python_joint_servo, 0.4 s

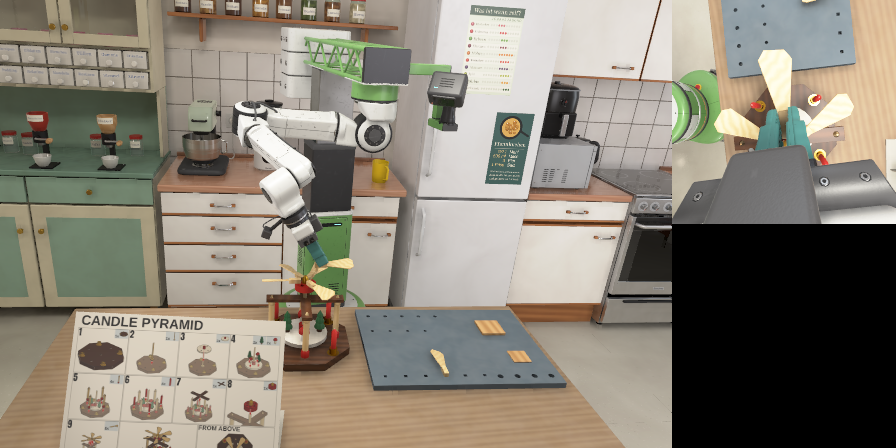R joints 100 95 -101 121 118 -64 -72, 647 -239 262, 10 50 -86, 99 -14 3, 11. Torso joints 530. Base. Camera 1811 -603 834, -88 30 -36, 30 95 6
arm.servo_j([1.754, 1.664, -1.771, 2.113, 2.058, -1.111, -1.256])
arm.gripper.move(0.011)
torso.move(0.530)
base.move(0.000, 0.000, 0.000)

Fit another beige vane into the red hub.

arm.servo_j([1.771, 1.644, -1.817, 2.109, 2.024, -1.078, -1.254])
arm.gripper.move(0.000)
torso.move(0.528)
